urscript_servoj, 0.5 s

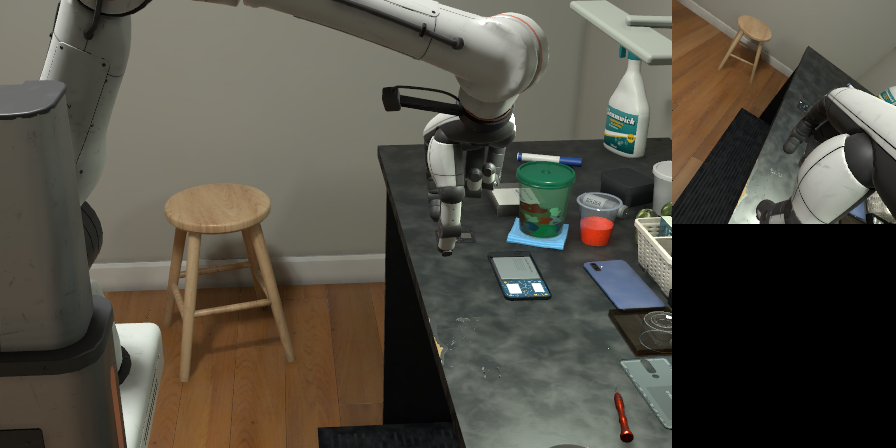R joints 96 15 95 8 95 -132, 139 -493 952, -1 5 -100, 100 -2 -1, 44, tips 22 20 176, 21 108 170, 9 62 106, -14 57 94, -30 56 85. Torso joints 392. Camera -949 -294 1464, 91 -5 -42, -6 -100 -1
servoj([1.6673, 0.2539, 1.6594, 0.1424, 1.6512, -2.3002])
rq_move(173)
set_thumb([0.022, 0.020, 0.176])
set_index([0.021, 0.108, 0.170])
set_middle([0.009, 0.062, 0.106])
set_ring([-0.014, 0.057, 0.094])
set_little([-0.030, 0.056, 0.085])
set_torso([0.392])

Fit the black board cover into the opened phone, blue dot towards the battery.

servoj([1.4599, 0.3604, 1.6073, 0.2757, 1.4474, -2.0778])
rq_move(214)
set_thumb([0.024, 0.035, 0.156])
set_index([0.024, 0.098, 0.156])
set_ring([-0.014, 0.057, 0.095])
